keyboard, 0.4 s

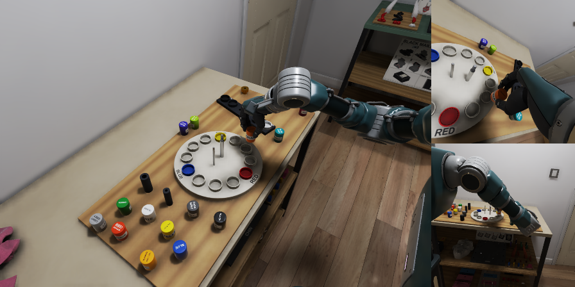R 101 504 562, 0 100 0, -52 0 85, 22, tips 15 28 124, 24 65 125, 6 65 125, -10 42 56, -22 42 51. Base. Camera 609, -1 71 71, 100 1 0

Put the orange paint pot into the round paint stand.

> a8 f18 s7 x15
